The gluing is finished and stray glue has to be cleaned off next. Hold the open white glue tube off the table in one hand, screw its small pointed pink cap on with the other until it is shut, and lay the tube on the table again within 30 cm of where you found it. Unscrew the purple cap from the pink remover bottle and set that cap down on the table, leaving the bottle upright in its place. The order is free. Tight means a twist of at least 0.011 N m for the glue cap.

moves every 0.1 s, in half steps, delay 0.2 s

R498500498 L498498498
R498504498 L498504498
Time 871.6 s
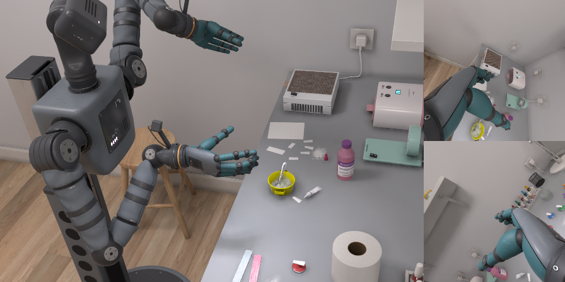C536 R499687498590490543543503410096t515488623i521606624m504606625r487607622l472604602e411731460 L503657576588541477495459409096t515512623i521394624m504394625r487393622l472396602e426625618

R498518498e500518500 L496518499e502518500
R496534499e500536500 L496534499e500536500
R498546498e498544500 L498546498e502544500
R498548498e496542499 L498548498e504542500
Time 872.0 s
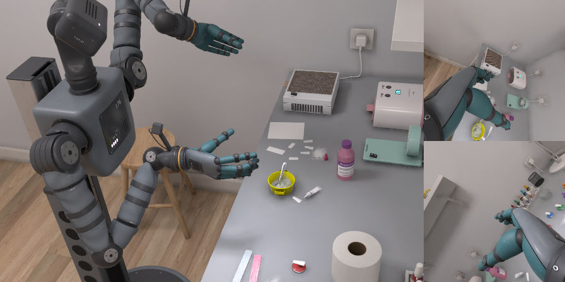C536 R499690498590490543543503410096t515488623i521606624m504606625r487607622l472604602e411733460 L503660576588541477495459409096t515512623i521394624m504394625r487393622l472396602e426626618

R498544498e498542498 L496544499e502540500
R496540500e500540500 L496538499e500540500
R498534500e504538501 L498532498e500540500
R498520498e510532503 L498520498e498534498
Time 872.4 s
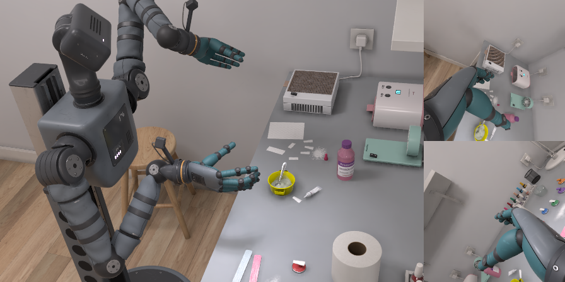C536 R499700498590490543543503410096t515488623i521606624m504606625r487607622l472604602e410743460 L503671576588541477495459409096t515512623i521394624m504394625r487393622l472396602e426636618

hold
hold
hold
hold
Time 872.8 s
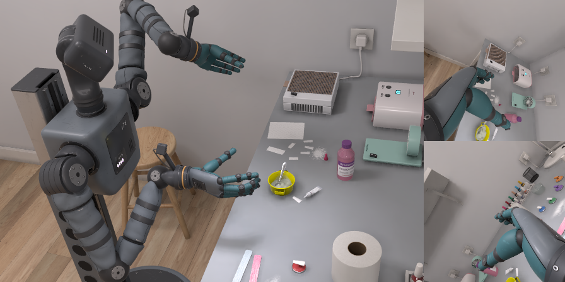C536 R499704498590490543543503410096t515488623i521606624m504606625r487607622l472604602e411749460 L503675576588541477495459409096t515512623i521394624m504394625r487393622l472396602e426643618

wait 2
Li498500500m500512501r500507501l500501500
Li496500500m500543488r500533498l502518507
Li495500500m501558464r502561474l505549500
Lm502542455r502553453l507562474
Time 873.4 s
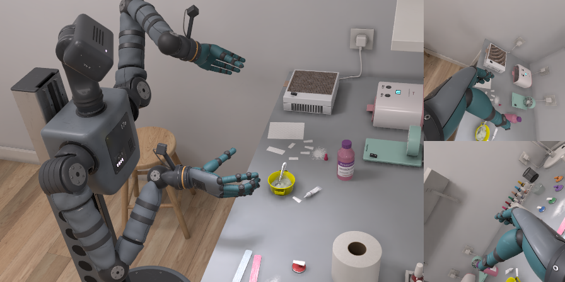C536 R499704498590490543543503410096t515488623i521606624m504606625r487607622l472604602e411749460 L503675576588541477495459409096t515512623i521394624m504397626r487395622l472396602e426642618

Li498500500m502518467r504528453l505542452
Lm501504487r502506474l503514463
Lm500502493r500501492l500498483
Lm500500495r500500495l500499494
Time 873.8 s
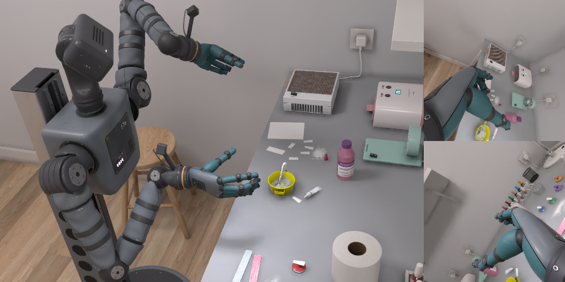C536 R499704498590490543543503410096t515488623i521606624m504606625r487607622l472604602e411749460 L503675576588541477495459409072t515512623i516396624m506455582r490459578l478462578e426642618

hold
Ri501500500r500494501l500499500
Ri502500500m501500500r500467498l502482507
Rm502500500r502439474l505451500
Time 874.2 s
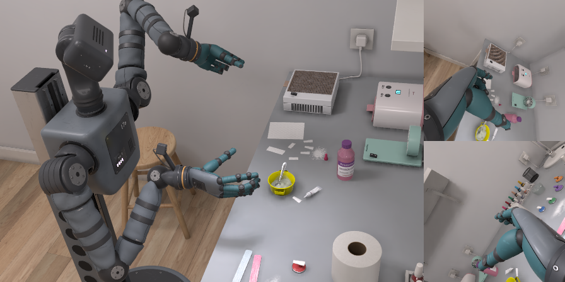C536 R499704498590490543543503410096t515488623i521606624m504606625r487607622l472604602e411749460 L503675576588541477495459409072t515512623i515394624m506456574r490460567l478461560e426642618

Rm502500500r502447453l507438474
Ri501500500r504472453l505458452
Rl503486463
Rr500499492l500502483
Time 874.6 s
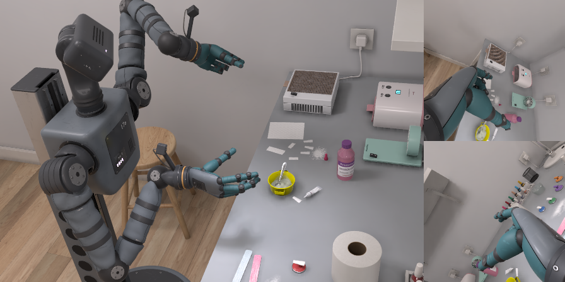C536 R499704498590490543543503410096t515488623i523606624m506606625r489546595l476552600e411749460 L503675576588541477495459409072t515512623i515394624m506456574r490460566l478461559e426642618

Rr500500498l500501496
Rr500500498l500501497
Rr500501496l501500498 L499504494494500501500
L504512487480500502500
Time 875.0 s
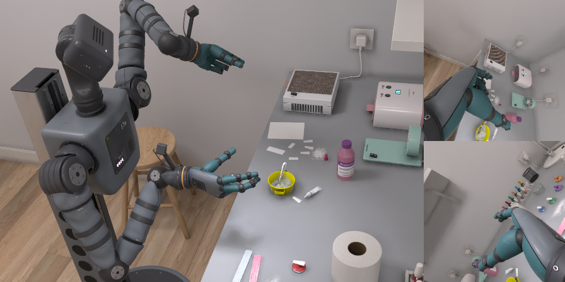C536 R499704498590490543543503410096t515488623i524605624m506606625r490540570l478539562e411749460 L503675576588541477495459409072t515512623i515394624m506456574r490460566l478461559e426642618

L507522477466500504500e513514510
R498500500 L510530467453500508500e518518512
L511536456439498513500e524526517
L512538446426494517500e531534520
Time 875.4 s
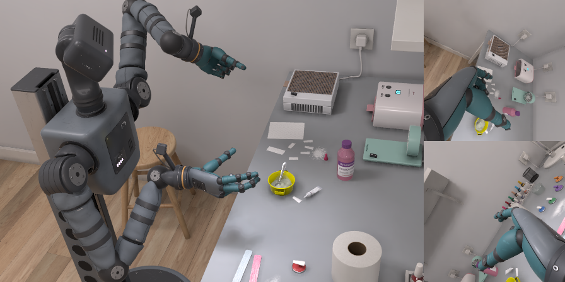C536 R499704498590490543543503410096t515488623i524605624m506606625r490540566l479539560e411749460 L504678573588539471496446416072t515512623i515394624m506456574r490460566l478461559e428644619

L512536436414488521500e535542522
L512532430403484528500e537550522
L513522426394478537500e537558524
L515510426385472544500e539566521
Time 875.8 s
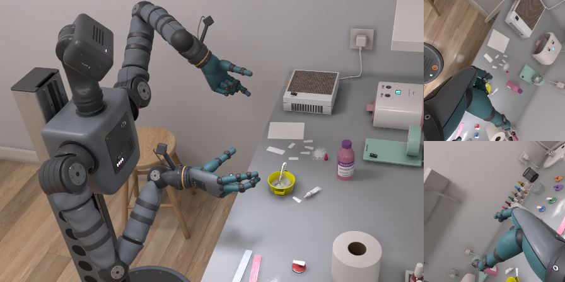C536 R499704498590490543543503410096t515488623i524605624m506606625r490540566l479539560e411749460 L507686561585529457509410458072t515512623i515394624m506456574r490460566l478461559e434651623

L520500431380468553500e537574520
L525490441377464561500e534578516
L535482455374460572500
L547478472373460578500
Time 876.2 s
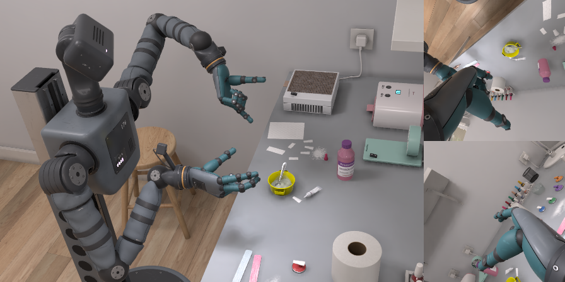C536 R499704498590490543543503410096t515488623i524605624m506606625r490540566l479539560e411749460 L512688545587519455540420544072t515512623i515394624m506456574r490460566l478461559e442665628

L560482493373460582500
L570492514375460584500
L577506533379460583500
L578526547385460581500
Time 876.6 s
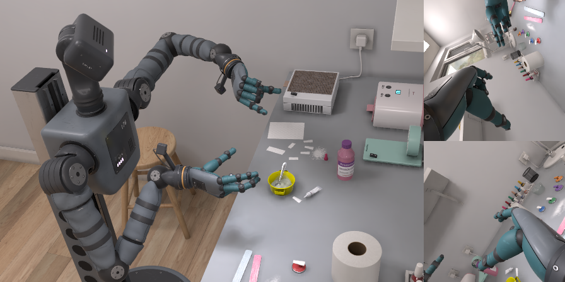C536 R499704498590490543543503410096t515488623i524605624m506606625r490540566l479539560e411749460 L523685539586531460535520591072t515512623i515394624m506456574r490460566l478461559e448683629

L576546557390460574500e504582483
L568564564398462569500e500578480
L556578564407464562500e494570481
L544588561418464554500e493560479
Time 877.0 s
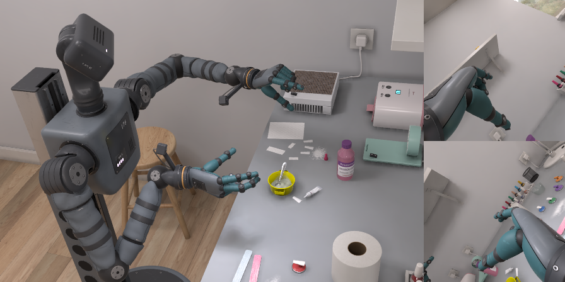C536 R499704498590490543543503410096t515488623i524605624m506606625r490540566l479539560e411749460 L540691549576542451475589538072t515512623i515394624m506456574r490460566l478461559e450701627

L533590554429464547500e494552481
L522586546440468540500e494544481
L511576537452474532500e494532485
L503558528465478524500
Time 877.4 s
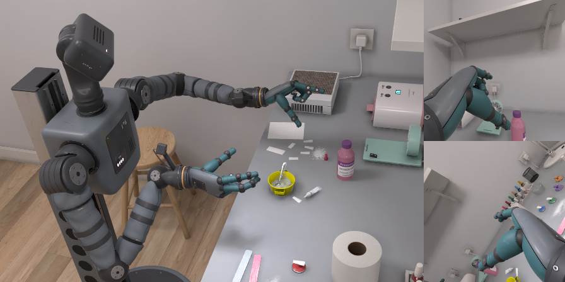C536 R499704498590490543543503410096t515488623i524605624m506606625r490540566l479539560e411749460 L551710562572539443437571469072t515512623i515394624m506456574r490460566l478461559e448715622

L500540516478486517500
L499522508489492509500
hold
hold
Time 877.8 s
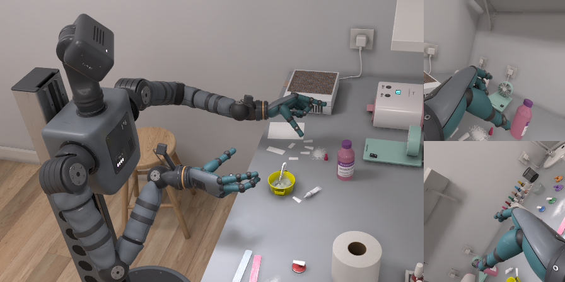C536 R499704498590490543543503410096t515488623i524605624m506606625r490540566l479539560e411749460 L553724569574537444433545441072t515512623i515394624m506456574r490460566l478461559e447721619

hold
hold
L496498499
L494496497
hold
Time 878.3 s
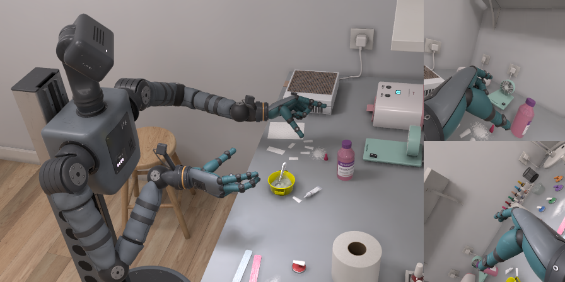C536 R499704498590490543543503410096t515488623i524605624m506606625r490540566l479539560e411749460 L553725569574537444433543439072t515512623i515394624m506456574r490460566l478461559e447722619

hold
R506500487497500508500t500501500i500497501m500499500 L500500500500500502500t500499500i500501500
R517502474492500517500t500506501i500490501m500493500 L500504500500502504500t500494502i500506502
R524502465489500522500t500512501i500486501m500488500 L500506498503502508500t500489501i500511501
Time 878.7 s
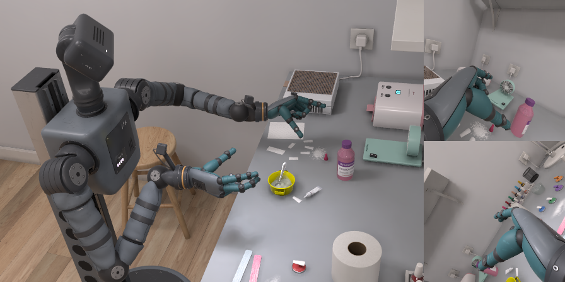C536 R499704498590491543543503410096t515488623i524605624m506606625r490540566l479539560e411749460 L553725569574537444433543439072t515512623i515395624m506456574r490460566l478461559e447722619

R527502458487500526500t500514501i500488500m500488500e538472467 L500508498503500510500t500485501i500515501
R529504458487498528500t500512500i500490500m500488500 L502510500501500512500i500511500
R531504458488498530500t500511500i500489500m500488500 L502512500502500514500t500490500i500510500
R529502458485500528500t500513500i500489500m500488500 L502512500504500514500t500489500i500512500
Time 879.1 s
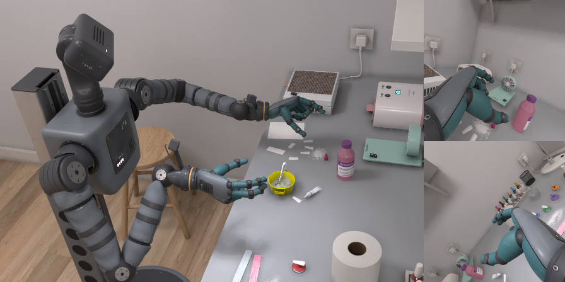C536 R505706490590511543543503410075t515502625i524590626m506593625r490540566l479539560e417745455 L553727569571543444430539440051t515498625i515409626m506456574r490460566l478461559e448719620

R529502458485500528500t500513500i500489500m500488500 L502514500504502514500t500488500i500511500
R529504458487500528500t500511500i500488500m500488500 L502512500502502514500t500490500i500511500
R529502460487500528500t500509500i500494500m500488500e538460479 L502512500502500514500t500491500i500511500
R522500469491500521500t500508500i500494500m500495500e530464482 L502512500503500512500t500491500i500506500
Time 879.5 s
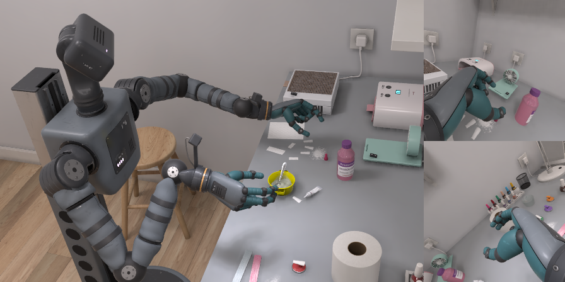C536 R513708481584535541543503410045t515517624i524576626m506578625r490540566l479539560e426738449 L554730569566551445426532442031t515485625i515423626m506456574r490460566l478461559e451714621

R515500478490498513500t500503500m500496500 L502512500503500512500t500499500i500502500
R506500487480490498500t500503500 L502512500504500514500t501489498i501514497m500500499r500499498l501499499
R499500494466478484500t501508498i499495498m500494498r500500499l500500499 L502512500502502514500t500498500i500503500m500500501r500499500l501500500
R496500499446466474500t500502500i500499500m500499500r500499500l500500499 L500512500502502514500t500490498i500508498m500500499r500500499
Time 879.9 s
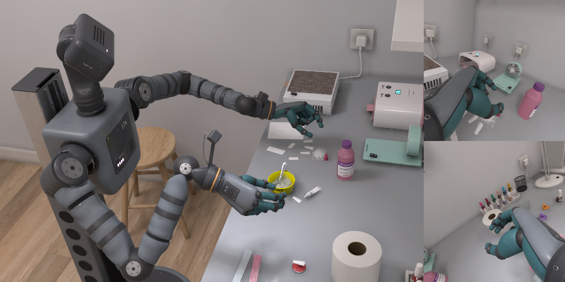C536 R517709475578550538544500410029t515525625i524568626m506569625r490540566l479539560e432730445 L555734569560559446423526442019t515478625i516431626m506456574r490460566l478461559e453712621

R496498499429456466500i500501500l500499500 L502512500504500514500t499501500i499495501m500500501r500500501l500500501
R498500500425450461500l500500501 L502514500504500514500
R498500500425450461500r500501500e442460437 L502514498502502514500
R496500500423450461500 L502512500501502512500
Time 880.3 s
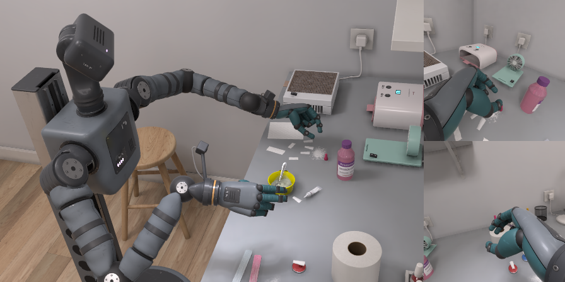C536 R517709474578551538561453437025t515527624i523567625m506567625r490540566l479539559e421729435 L556737569553566447420518443010t515471624i515436625m506457574r490460566l479461560e456710621

R496498499423448461500 L504512500503500512500i500499500
R496498499425448463500 L504514500504500514500
R498498498425450463500 L502514500502500514500
R498498498425450461500 L502512500502500514500
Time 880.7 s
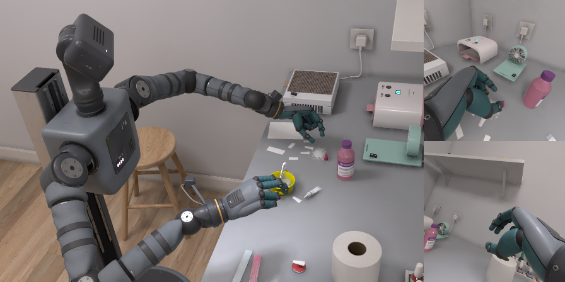C536 R517709475578550538554416502025t515527625i523567625m506567625r490541566l479539560e411719422 L557741569545572447418511444014t515473624i515433625m506456575r490460566l479461560e458710619

R498498500423450461500 L502512500501502512500e517496490
R496500500423450463500 L502510500503502510500
R496498500425450463500 L500506500503500508500
R496498500425450463500 L498504498501500506500
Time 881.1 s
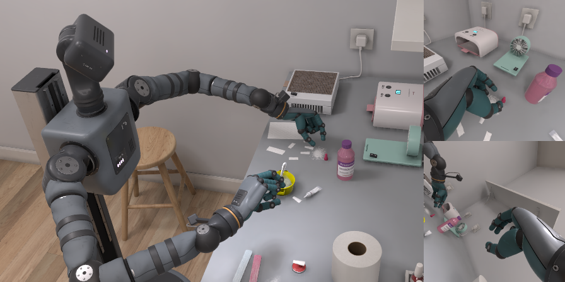C536 R518709474578550538516426565025t515527625i523567625m506567625r490541566l479539560e415707418 L558744569537577448417503445014t515473624i515433625m506456575r490460566l479461560e461709617

R496500502423450463500 L498502498500500504500
R496500502423450463500 L500500500
R496498500423450465500
R496498500423450465500
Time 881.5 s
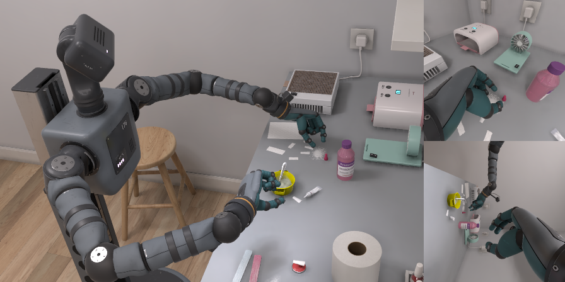C536 R518709474578549538469478592025t515527625i523567625m506567625r490541566l479539560e425697420 L558745569534579449417500445014t515473624i515433625m506456575r490460566l479461560e463709616

R496498500423452463500
R496498500423452463500
R496498500423452463500
R498500498425452463500
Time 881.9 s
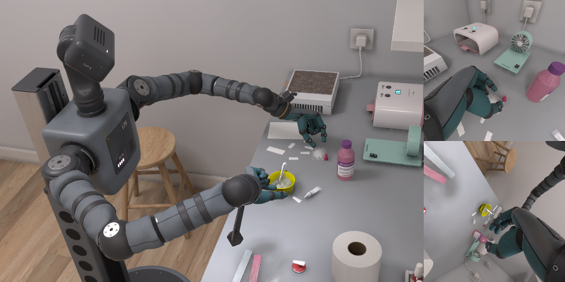C536 R517709474578550538440542568025t515527625i523567625m506567625r490541566l479539560e434686425 L558746569534579449417500445014t515473624i515433625m506456575r490460566l479461560e463709616

R498500498425450463500
R496500499423452463500
R496500500423452463500
R498498500425452463500
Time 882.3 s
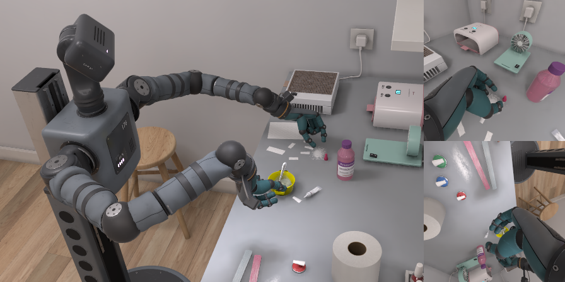C536 R517709474578550538444583505025t515527625i523567625m506567625r490541566l479539560e437677429 L558746569534579449417500445014t515473624i515433625m506456575r490460566l479461560e463709616

R498498498425452463500
R498500498423452463500
R498500498427454463500
R496498500440462469500
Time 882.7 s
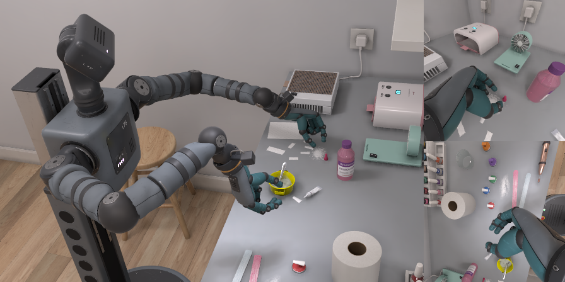C536 R517709474578550538480577439025t515527625i523567625m506567625r490541566l479539560e436672430 L558746569534579449417500445014t515473624i515433625m506456575r490460566l479461560e463709616

R496498499457472479500
R498498498478486489500
hold
hold
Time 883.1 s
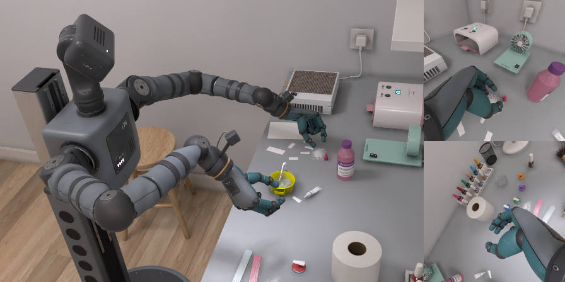C536 R517709475577550538513547413025t515527625i523567625m506567625r490541566l479539560e435670429 L558746569534579449417500445014t515473624i515433625m506456575r490460566l479461560e463709616

hold
hold
R496498499500500500500
R496498497
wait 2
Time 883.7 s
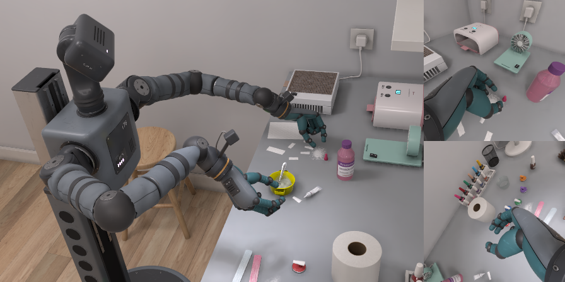C536 R517709474578550538514546412025t515527625i523567625m506567625r490541566l479539560e434670429 L558746569534579449417500445014t515473624i515433625m506456575r490460566l479461560e463709616

hold
L503512496
L511524491
L512528486
L510524487
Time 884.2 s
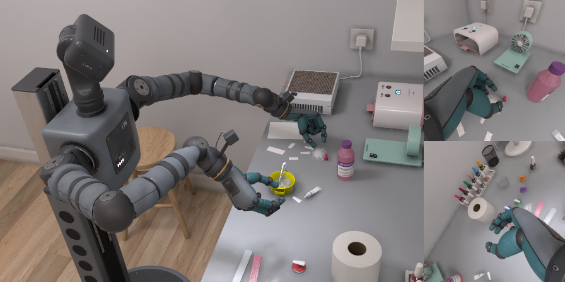C536 R517709474578550538514546412025t515527625i523567625m506567625r490541566l479539560e434670428 L559747569534579449417500445014t515473624i515433625m506456575r490460566l479461560e463710615

L508522487
L506520487
L504518487
L503514490
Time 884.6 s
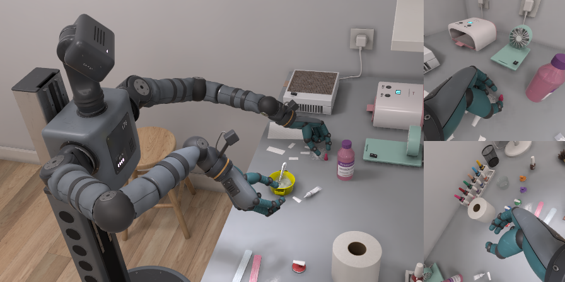C536 R517709474578550538514546412025t515527625i523567625m506567625r490541566l479539560e434670428 L562753566534579449416500445014t515473624i515433625m506456575r490460566l479461560e465714611

L501508494
hold
hold
Lt500498500i500502500
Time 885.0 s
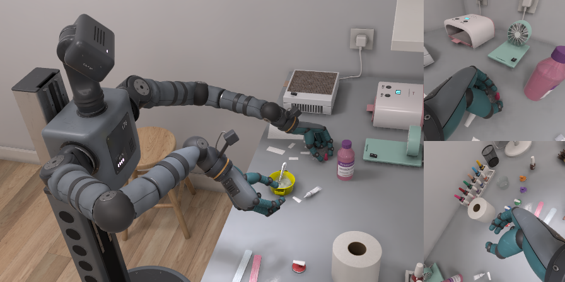C536 R517709474578550538514546412025t515527625i523567625m506567625r490541566l479539560e434670428 L563756564534579449417500445014t515473624i515433625m506456575r490460566l479461560e467716608

Lt500496500i500505500
hold
Lt500497500i500505500
Lt500497500i500505500
Li500505500
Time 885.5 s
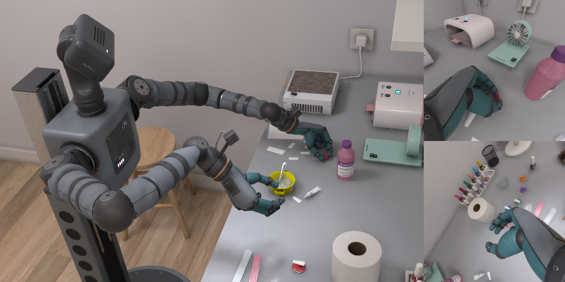C536 R517709474578550538514546412025t515527625i523567625m506567625r490541566l479539560e434670428 L563756564534579449417500445008t515470624i515438625m506456575r490460566l479461560e467716608

Lt500497500i501505500
Lt500497500i501505500
Lt500499500
Lt500497499i500504498m500500499r500500499l500500499
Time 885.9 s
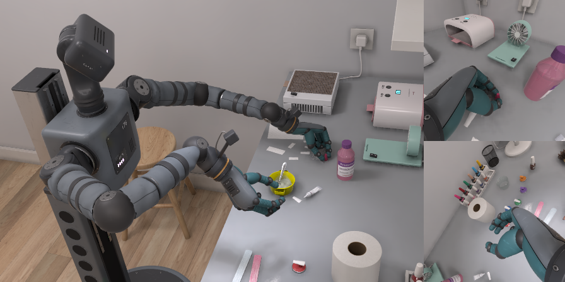C536 R517709474578550538514546412025t515527625i523567625m506567625r490541566l479539560e434670428 L563756564534579449417500445003t515467624i516443626m506456575r490460566l479461560e467716608

Lt501493498i501508497m500500497r500500497l500500498
Lt501489497i501510496l501500497
Lt501489497m500500497r500500497
Lt501489497i502510497m500500497r500500497l501499497
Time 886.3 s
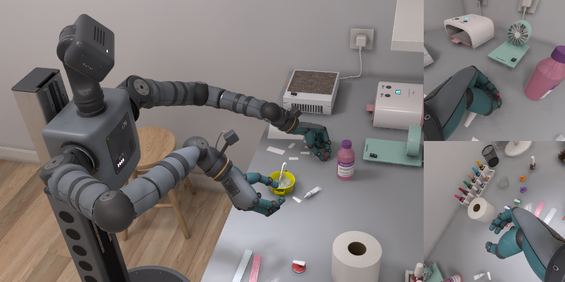C536 R517709474578550538514546412025t515527625i523567625m506567625r490541566l479539560e434670428 L563756564534579449417500445001t515467624i516445625m506456573r490460564l479461558e467716608

Li502511496m500500497r500500497
Lm500500497r500500497l500500498
Lm500500497r500500497l500500498
R496500499498498500500 L498496498
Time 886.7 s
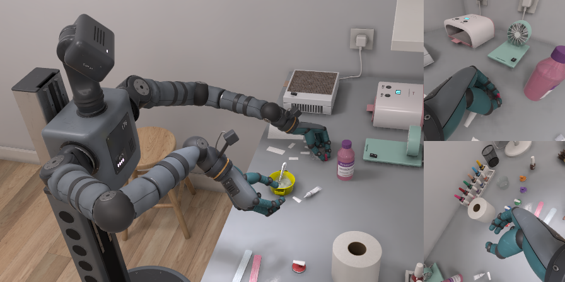C536 R517709474578550538514546412025t515527625i523567625m506567625r490541566l479539560e434670428 L563756564534579449417500445000t515466624i517445625m506456569r490460561l479460555e467716608

R496502499494492501500 L498480498m500500497r500499497l500499498
R496504497488482501500 L496462497500502500500
R496508497484476502500 L493452491500506500500i502510496m500500497l500499498
R496510497480472502500 L488454481500514500500t502489496m500499498r499499499
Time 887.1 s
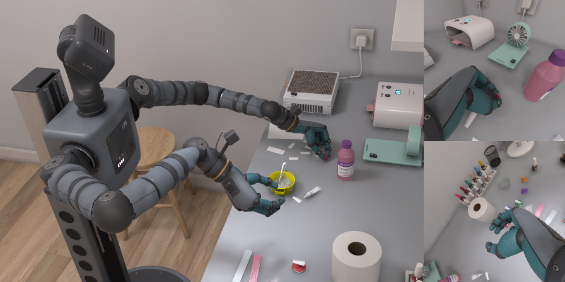C536 R517709474576552540517543411025t515527625i523567625m506567625r490541566l479539560e434670428 L563754564534579449416500445000t515466624i516446625m506456565r491459558l479459552e467716609

R496512499480470502500 L480472470500524500500
R496512499480470502500 L475490459500532500500
R498512498480470502500 L472498455500536500500t502489497i501510496r500498499l500499500
R498510498480472502500e494494497 L472498453500538500500
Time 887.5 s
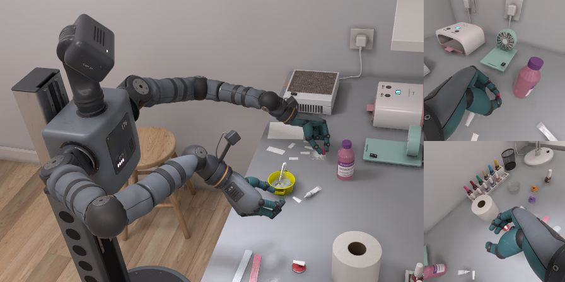C536 R516712474565560547536531412025t515527625i523567625m506567625r490541566l479539560e431670426 L560746559526579444410500457000t515466624i517445625m506455563r490458556l478459551e467712611

R496510500480472502500 L472498453500538500500
R496510500480470502500 L474498453500536500500
R498510498480470502500 L472500451500536500500
R498510498480472502500 L472498451500536500500
